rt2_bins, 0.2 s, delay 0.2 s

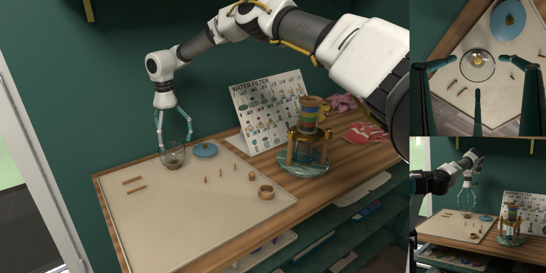R 571 -611 117, 0 0 -100, -85 52 0, 116, tips 0 -65 199, 56 32 200, -55 32 200. Base. Camera 225 164 575, 23 -85 -47, -97 -23 -6

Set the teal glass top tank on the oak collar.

0 128 128 117 128 128 128 100 128 132 128 126 127 128 131 127 128 128 128 128
